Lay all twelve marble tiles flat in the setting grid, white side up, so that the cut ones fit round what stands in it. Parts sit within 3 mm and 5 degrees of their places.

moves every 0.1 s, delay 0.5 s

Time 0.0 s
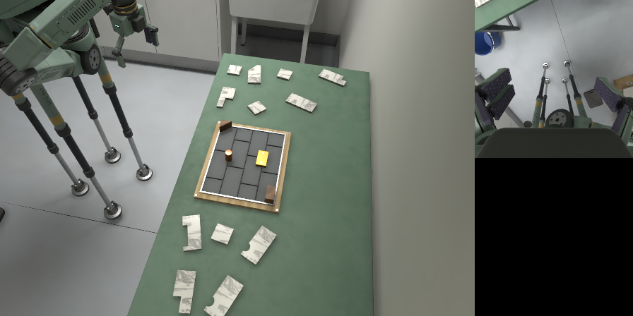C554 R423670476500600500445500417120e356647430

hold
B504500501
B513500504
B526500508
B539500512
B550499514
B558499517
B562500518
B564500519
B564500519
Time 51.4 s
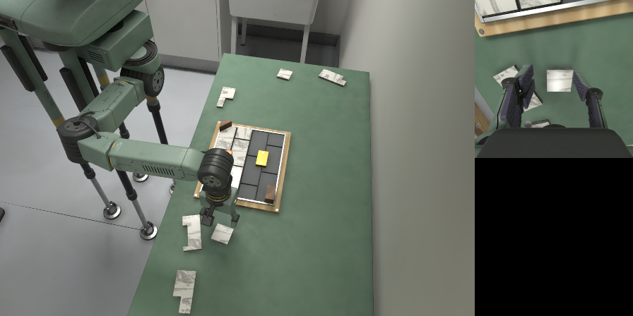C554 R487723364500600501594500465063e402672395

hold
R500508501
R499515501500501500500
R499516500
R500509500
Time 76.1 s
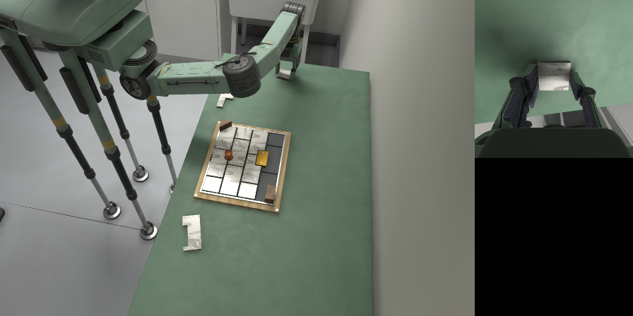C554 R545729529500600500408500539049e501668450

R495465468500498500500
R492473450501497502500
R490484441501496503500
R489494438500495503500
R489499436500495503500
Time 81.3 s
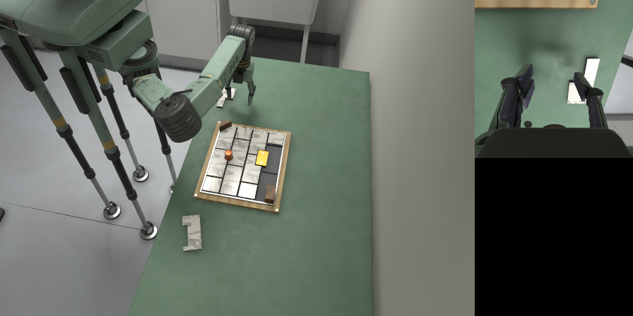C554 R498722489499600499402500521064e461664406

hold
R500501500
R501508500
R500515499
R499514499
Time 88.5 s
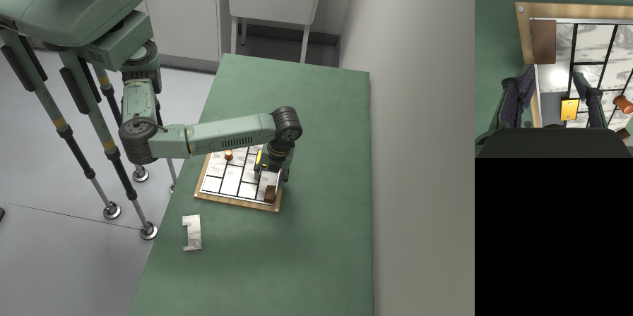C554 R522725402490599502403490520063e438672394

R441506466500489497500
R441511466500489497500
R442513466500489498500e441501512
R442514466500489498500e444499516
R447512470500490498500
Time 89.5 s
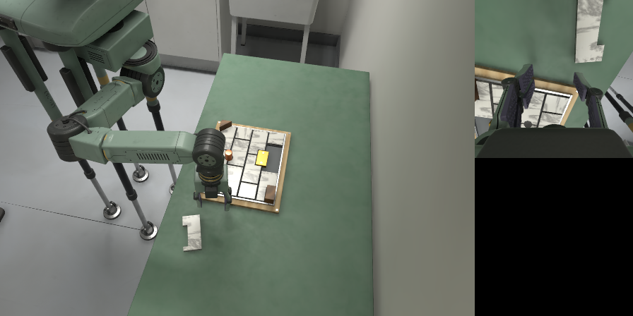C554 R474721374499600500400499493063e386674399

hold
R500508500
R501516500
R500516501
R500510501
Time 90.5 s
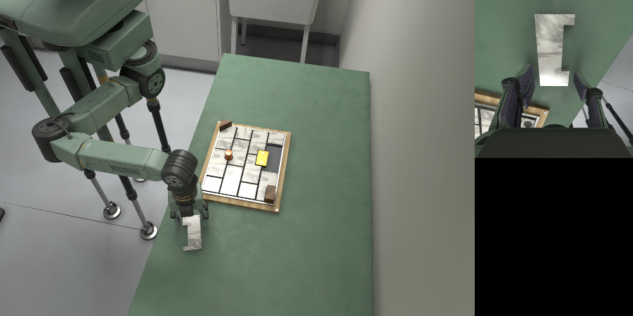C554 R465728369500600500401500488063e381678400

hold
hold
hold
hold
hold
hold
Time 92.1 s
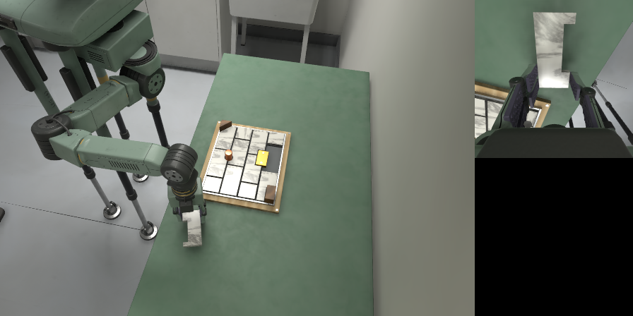C554 R467719372500600500401500490049e383673400

R546500546501508502500
R547500546500508502500
R547500545500507502500e552486503
R547499546500507501500
R547499547501507501500e556497506
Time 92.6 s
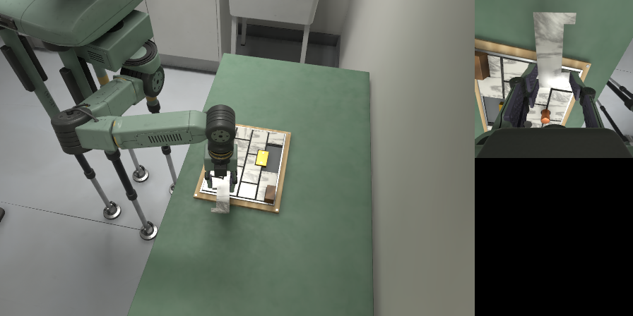C554 R488713392496600500400496501049e399666397

R545499545501507501500e557509505
R539500538501505501500e549510507
R529500528
R514500514
R504500504
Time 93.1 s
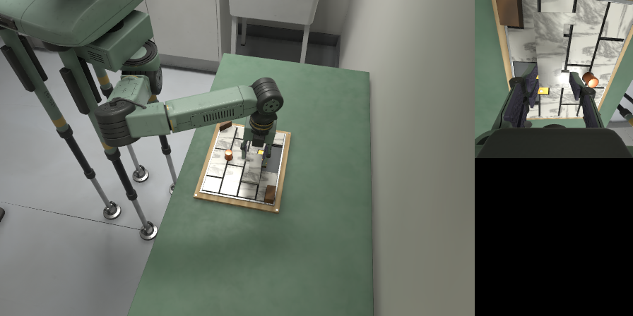C554 R513713416492600501401492515049e427659398

R500500500
hold
R500501500
R500512499
R500523499499500499500
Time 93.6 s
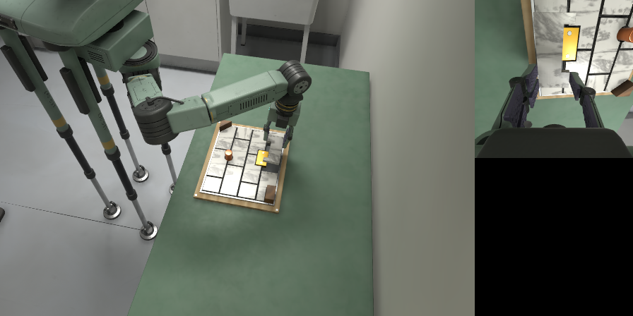C554 R528714432490599502403490520049e449661401

R500524500
R500518500
R499512500
R500508500
hold
R500501500
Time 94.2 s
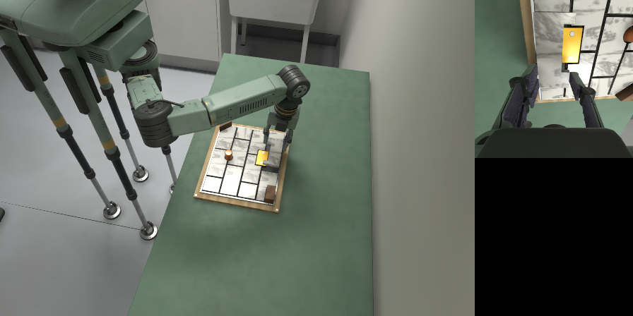C554 R528719431491600502403491520049e448663400

hold
hold
R500500500500500500514
hold
hold
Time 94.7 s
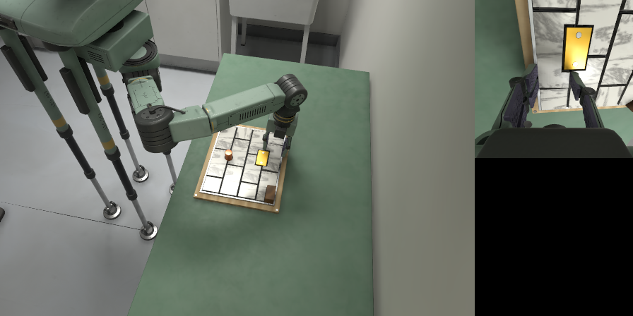C554 R528725431491600502402491520049e448666399

hold
hold
hold
R500492500
R500477500
R500466500500500498500
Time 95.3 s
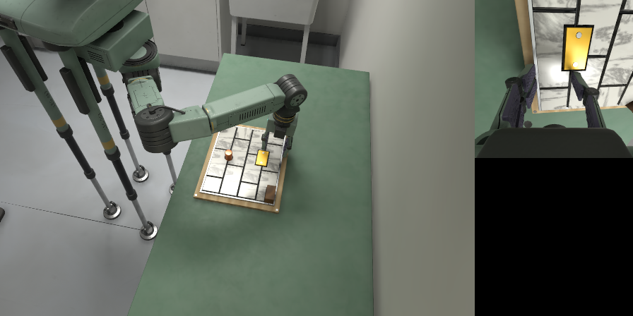C554 R528725431492600502402491520061e448666399

R500463500498500493500
R501472500498500492500
R500486500
hold
R500501500500500500500
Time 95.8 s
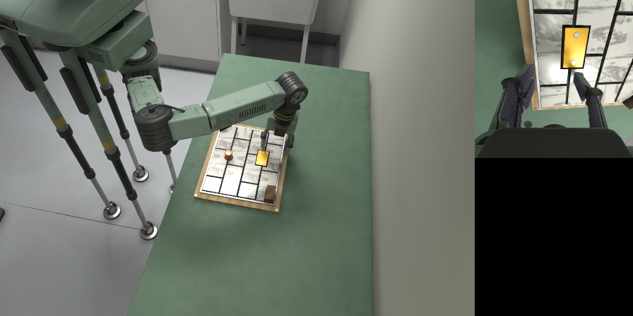C554 R528721431492600502402491520063e448664400

hold
hold
R485492502500500500540
R469485504500500500540
R462480505500500500540
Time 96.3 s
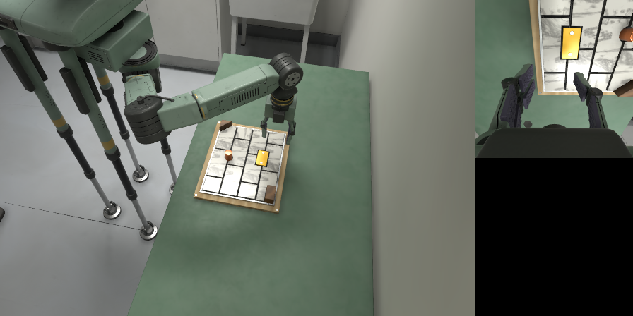C554 R528709431500600500402500520063e444659401

R466483505500500500540
R479490503500500501540
R492496501500500501538
hold
hold
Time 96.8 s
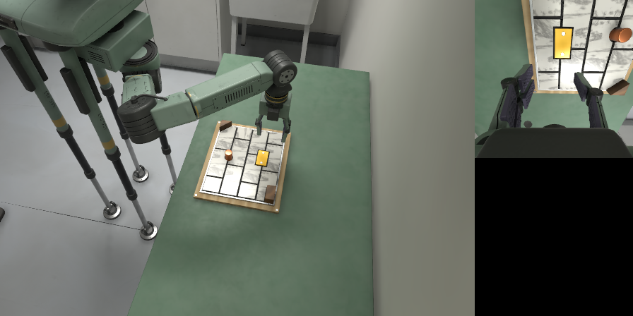C554 R522706432500600500402500520067e438658400

hold
hold
hold
hold
hold
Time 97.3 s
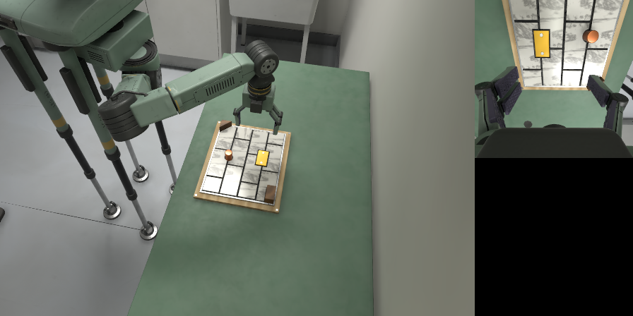C554 R513702434500600500402500520108e430656399

hold
hold
hold
hold
hold
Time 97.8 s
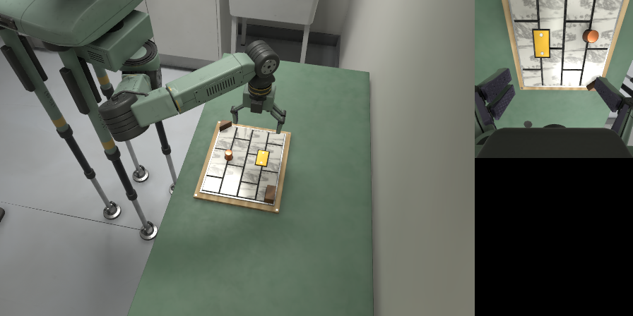C554 R513702434500600500402500520120e430656399

hold
hold
hold
hold
hold
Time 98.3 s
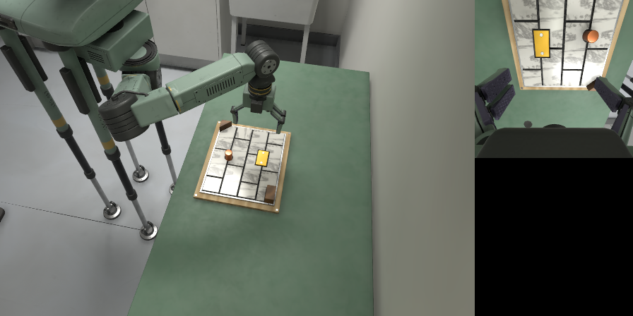C554 R513702434500600500402500520120e430656399

done
